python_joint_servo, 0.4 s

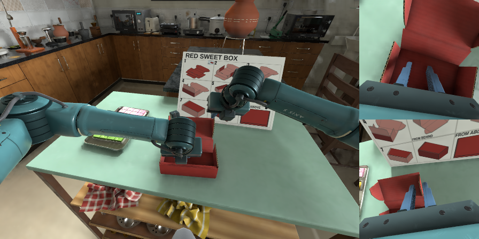R joints 78 36 -72 105 -126 84 67, 559 -119 129, 57 8 -82, 0 -99 -10, 18. L joints 88 17 -99 108 -124 82 96, 464 4 32, 47 0 -88, 0 -100 1, 36. Torso joints 303. Base. Camera 116 2 445, 80 2 -61, 2 -100 0
right.servo_j([1.370, 0.635, -1.251, 1.838, -2.193, 1.466, 1.166])
right.gripper.move(0.018)
left.servo_j([1.534, 0.298, -1.734, 1.880, -2.156, 1.440, 1.667])
left.gripper.move(0.036)
torso.move(0.303)
base.move(0.000, 0.000, 0.000)

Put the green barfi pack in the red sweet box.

right.servo_j([1.334, 0.878, -1.126, 2.032, -2.007, 1.484, 1.208])
right.gripper.move(0.000)
left.servo_j([1.617, 0.429, -1.661, 1.977, -2.052, 1.433, 1.502])
left.gripper.move(0.062)
